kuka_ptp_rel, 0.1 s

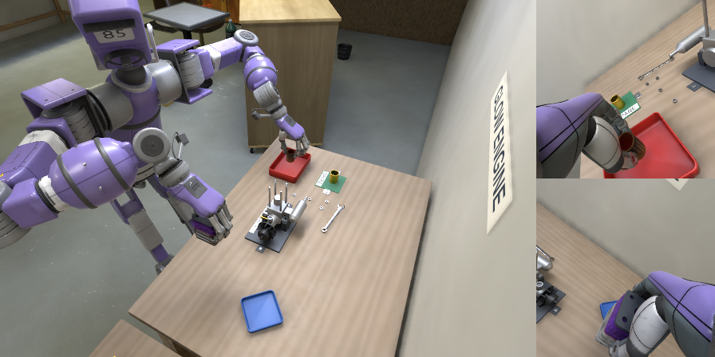R joints 117 54 -79 125 66 -82 61, 484 -136 227, 0 -1 -100, 98 17 0, 50, tips 15 13 124, 21 79 125, 4 79 125, -13 79 121. L joints 126 101 -119 139 42 -58 62, 371 347 80, 0 0 -100, -98 -17 0, 30, tips 15 -29 125, 21 -68 126, 4 -79 125, -12 -80 122. Torso joints 441. Base. Camera 876 -425 796, -46 58 -68, 79 61 -1

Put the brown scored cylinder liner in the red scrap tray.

R: PTP_REL {A1 0.01, A2 0.02, A3 0.01, A4 0.06, A5 0.00, A6 -0.02, A7 0.03}
R: GRIP(35.4)
L: PTP_REL {A1 -0.68, A2 -0.48, A3 -0.88, A4 -0.37, A5 -1.60, A6 0.81, A7 1.22}
L: GRIP(15.4)
